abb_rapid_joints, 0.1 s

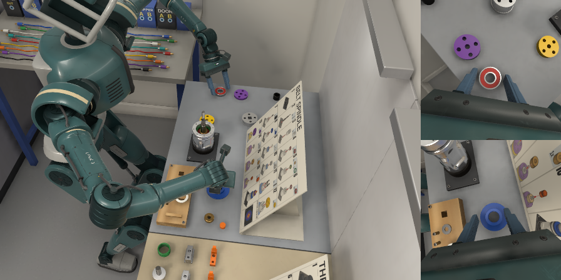R joints 94 54 -112 100 -64 51 -58, 456 -178 51, -1 50 -86, 100 1 0, 56. L joints 74 80 -97 117 -95 42 -16, 414 289 20, 32 -38 -87, -77 -64 0, 58. Torso joints 372. Base. Camera 517 -911 1103, -8 65 -76, 99 13 1
T_ROB_R: MoveAbsJ [93.6,54.4,-112.4,100.2,-64.4,51.4,-58.2], vmax, fine, tool0;
T_ROB_R: g_MoveTo 56.4;
T_ROB_L: MoveAbsJ [73.8,80.4,-97.4,117.2,-95.5,41.6,-15.6], vmax, fine, tool0;
T_ROB_L: g_MoveTo 58.4;
Set_torso [371.9];
Set_base [0.0,0.0,0.0];

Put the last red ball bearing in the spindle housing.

T_ROB_L: g_MoveTo 37.8;
Set_base [-0.2,0.0,0.0];
